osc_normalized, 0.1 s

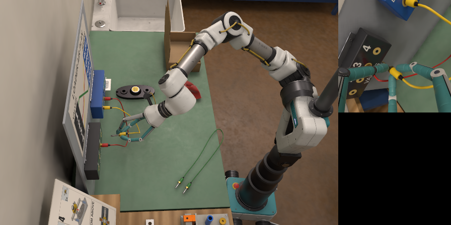R 729 111 255, 71 12 -69, -68 -12 -72, 15, tips 0 -20 200, 11 3 200, -10 1 199. Camera 591 760 1314, -3 -59 -81, -100 -6 7

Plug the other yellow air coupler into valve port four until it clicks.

[0.008, 0.002, 0.000, 0.000, 0.000, 0.000, 1.00, 0.000, 0.000, 0.000, 0.000, 0.000, 0.000, 0.000, 0.000, 0.000]
